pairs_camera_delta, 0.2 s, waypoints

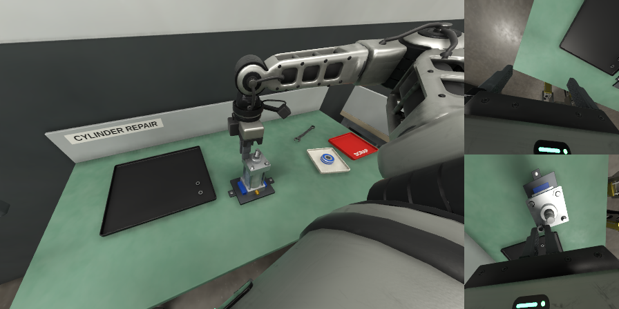R 36 -6 450, 0 71 71, 22 69 -69, 13. L -409 104 212, 0 71 71, 84 -38 39, 110. Base. Head -33 45. Camera 476, 0 -71 -71

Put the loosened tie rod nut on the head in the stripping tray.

R: position x=+1 y=+1 z=-2 rotation rx=+0.0 ry=-15.3 rz=-15.2 grip=-13 | L: position x=+1 y=+0 z=+1 | base forward=+0 left=+0 turn_left=+0.0 | head pan=+0.1 tilt=+0.0
